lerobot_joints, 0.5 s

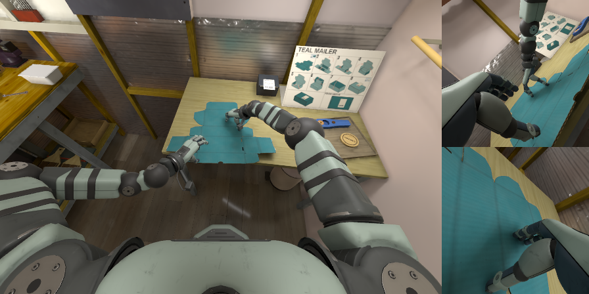R joints 86 3 34 37 1 -25 -58, 672 -60 873, 2 2 -100, 71 71 3, 78, tips 13 -9 104, 17 80 107, 4 84 105, -10 86 102. L joints 78 59 58 137 -29 42 -113, 431 77 994, 42 -34 -84, -74 41 -53, 63, tips 12 -2 104, 17 -77 106, 3 -78 105, -10 -78 102. Torso joints 805. Base. Head 0 58. Camera 118 2 1524, 53 0 -85, 0 -100 0
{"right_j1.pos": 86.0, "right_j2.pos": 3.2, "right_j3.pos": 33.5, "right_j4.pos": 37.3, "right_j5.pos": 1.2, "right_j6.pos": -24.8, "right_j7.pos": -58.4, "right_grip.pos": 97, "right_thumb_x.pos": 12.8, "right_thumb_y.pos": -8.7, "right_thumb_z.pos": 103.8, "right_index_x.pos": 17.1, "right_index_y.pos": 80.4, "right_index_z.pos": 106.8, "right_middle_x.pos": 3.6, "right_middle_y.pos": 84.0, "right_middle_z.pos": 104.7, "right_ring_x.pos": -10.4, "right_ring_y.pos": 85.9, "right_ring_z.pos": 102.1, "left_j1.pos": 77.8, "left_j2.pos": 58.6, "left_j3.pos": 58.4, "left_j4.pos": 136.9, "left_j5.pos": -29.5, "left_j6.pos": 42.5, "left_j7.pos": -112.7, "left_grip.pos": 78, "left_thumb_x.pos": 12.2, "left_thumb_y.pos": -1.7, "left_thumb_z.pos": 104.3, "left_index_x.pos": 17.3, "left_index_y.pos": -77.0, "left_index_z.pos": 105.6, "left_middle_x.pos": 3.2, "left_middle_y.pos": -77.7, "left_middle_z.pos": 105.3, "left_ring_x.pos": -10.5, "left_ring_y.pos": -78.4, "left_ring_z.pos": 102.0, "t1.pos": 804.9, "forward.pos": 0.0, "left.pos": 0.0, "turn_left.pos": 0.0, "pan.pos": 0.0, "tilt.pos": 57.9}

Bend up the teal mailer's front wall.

{"right_j1.pos": 93.7, "right_j2.pos": 6.4, "right_j3.pos": 33.1, "right_j4.pos": 49.0, "right_j5.pos": 2.6, "right_j6.pos": -21.4, "right_j7.pos": -57.2, "right_grip.pos": 93, "right_thumb_x.pos": 12.7, "right_thumb_y.pos": -4.5, "right_thumb_z.pos": 104.5, "right_index_x.pos": 17.1, "right_index_y.pos": 82.9, "right_index_z.pos": 106.3, "right_middle_x.pos": 3.3, "right_middle_y.pos": 83.5, "right_middle_z.pos": 105.6, "right_ring_x.pos": -10.5, "right_ring_y.pos": 85.9, "right_ring_z.pos": 102.0, "left_j1.pos": 100.6, "left_j2.pos": 57.0, "left_j3.pos": 60.0, "left_j4.pos": 126.7, "left_j5.pos": 9.5, "left_j6.pos": 35.1, "left_j7.pos": -74.1, "left_grip.pos": 79, "left_thumb_x.pos": 12.3, "left_thumb_y.pos": -1.4, "left_thumb_z.pos": 104.2, "left_index_x.pos": 17.3, "left_index_y.pos": -77.1, "left_index_z.pos": 105.6, "left_middle_x.pos": 3.2, "left_middle_y.pos": -77.5, "left_middle_z.pos": 105.3, "left_ring_x.pos": -10.5, "left_ring_y.pos": -78.3, "left_ring_z.pos": 102.0, "t1.pos": 804.3, "forward.pos": -0.2, "left.pos": 0.1, "turn_left.pos": 0.0, "pan.pos": 0.1, "tilt.pos": 57.9}
